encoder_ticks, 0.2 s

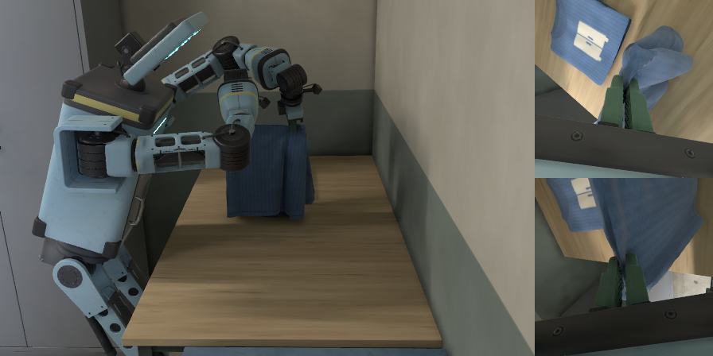R joints 107 -5 -67 93 84 -81 97, 369 199 336, 0 53 -85, 0 -85 -53, 6. L joints 142 16 -118 81 104 -105 -117, 534 200 338, 0 53 -85, 18 -83 -52, 5. Torso joints 458. Base. Camera 529 -1630 831, -4 94 -34, 100 3 -3
3270,1993,1284,3111,3009,1124,3150,6,3663,2233,702,2968,3234,855,720,5,458,0,0,2048

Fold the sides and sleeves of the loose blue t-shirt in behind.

3262,2009,1277,3131,3009,1117,3153,4,3650,2226,711,2965,3238,864,728,3,458,0,0,2048
